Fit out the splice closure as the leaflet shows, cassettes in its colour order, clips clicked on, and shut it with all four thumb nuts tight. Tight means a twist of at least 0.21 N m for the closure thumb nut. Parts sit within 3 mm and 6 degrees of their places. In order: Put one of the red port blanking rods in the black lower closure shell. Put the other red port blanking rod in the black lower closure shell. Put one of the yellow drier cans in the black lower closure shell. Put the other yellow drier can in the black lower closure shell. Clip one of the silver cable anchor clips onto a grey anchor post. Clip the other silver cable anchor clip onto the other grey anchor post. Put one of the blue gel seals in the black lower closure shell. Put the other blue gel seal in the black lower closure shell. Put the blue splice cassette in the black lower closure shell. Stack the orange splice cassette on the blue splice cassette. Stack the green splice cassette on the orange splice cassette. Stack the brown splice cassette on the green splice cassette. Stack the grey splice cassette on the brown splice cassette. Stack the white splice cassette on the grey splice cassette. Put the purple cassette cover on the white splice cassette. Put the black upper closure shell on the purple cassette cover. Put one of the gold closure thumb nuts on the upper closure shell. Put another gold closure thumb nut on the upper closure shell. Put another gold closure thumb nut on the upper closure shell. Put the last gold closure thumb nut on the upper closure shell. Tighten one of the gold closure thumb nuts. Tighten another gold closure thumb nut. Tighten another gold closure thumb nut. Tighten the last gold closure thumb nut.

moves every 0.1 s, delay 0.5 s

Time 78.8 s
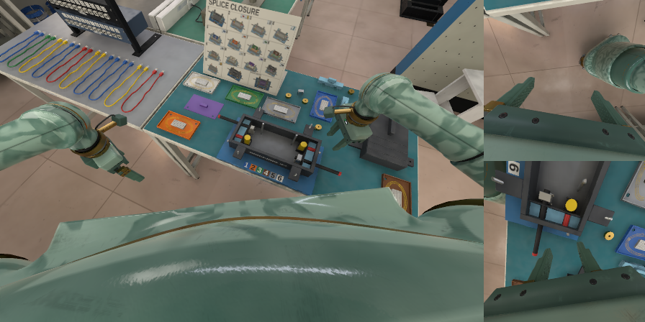C566 R581626321499600500483500599048e625569263 L410621297500600500571500430110e363553244

R533500511501484499500
R528500508500488499500
R519499506500493499500
R508500503501497499500
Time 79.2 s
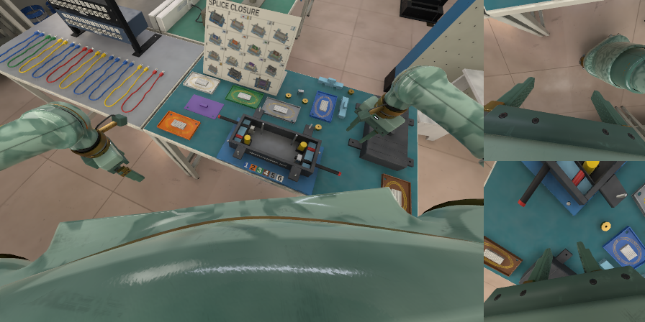C566 R603626327499600500442500581048e627565260 L410622297500600500571500430110e363553244

R501500500
hold
hold
B501498503
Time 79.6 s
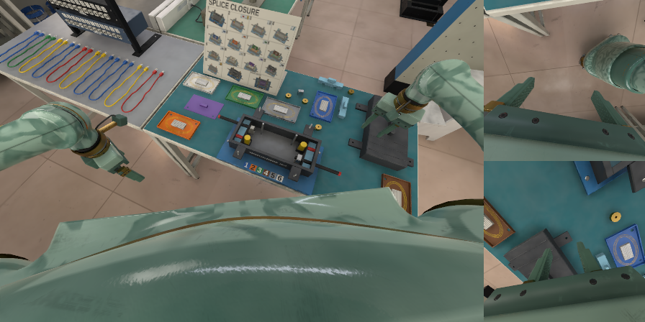C566 R618626332500600499424500565048e627565261 L410622297500600500571500430110e363553244

B503494514
B507488528
B511481542
R501501501 B515475554
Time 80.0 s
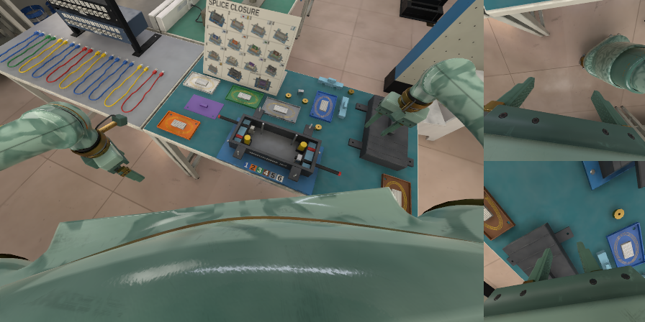C566 R620626332500600500422500563048e627565261 L410622297500600500571500430110e363553244

B517472564
B519469572
B521467575
B521468573
